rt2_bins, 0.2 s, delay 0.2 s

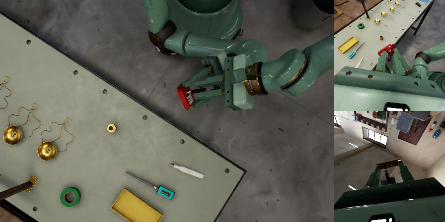R 508 -211 215, 37 -89 26, 87 24 -43, 49. L 508 -193 254, -8 -77 -63, -95 26 -20, 18. Camera 579 -298 942, -6 2 -100, 21 98 1

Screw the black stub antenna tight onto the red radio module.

0 128 128 128 128 128 128 164 128 128 128 145 192 184 214
